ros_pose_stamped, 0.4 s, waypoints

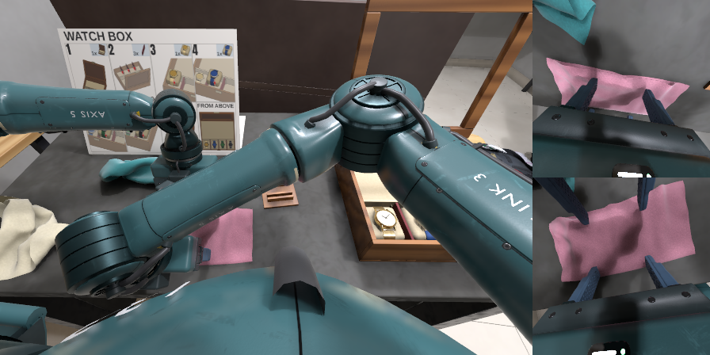R 256 179 29, 36 3 -93, 9 -100 0, 80. L 351 182 29, -29 -2 -96, 8 -100 0, 80. Base. Head 6 49. Camera 107 8 432, 66 7 -75, 10 -100 0
right_pose: {position: {x: 0.2561, y: 0.1787, z: 0.0287}, orientation: {x: -0.982, y: -0.046, z: -0.186, w: 0.007}}
right_gripper: {position: 0.0804}
left_pose: {position: {x: 0.3510, y: 0.1822, z: 0.0289}, orientation: {x: 0.988, y: 0.041, z: -0.147, w: 0.006}}
left_gripper: {position: 0.0803}
base: {forward: 0.0000, left: 0.0000, turn_left: 0.000}
head: {pan: 0.100, tilt: 0.851}

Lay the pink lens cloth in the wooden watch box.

right_pose: {position: {x: 0.2561, y: 0.1787, z: 0.0247}, orientation: {x: -0.982, y: -0.049, z: -0.184, w: 0.009}}
left_pose: {position: {x: 0.3510, y: 0.1822, z: 0.0269}, orientation: {x: 0.988, y: 0.045, z: -0.147, w: 0.007}}
base: {forward: 0.0001, left: 0.0002, turn_left: 0.000}
head: {pan: 0.101, tilt: 0.851}
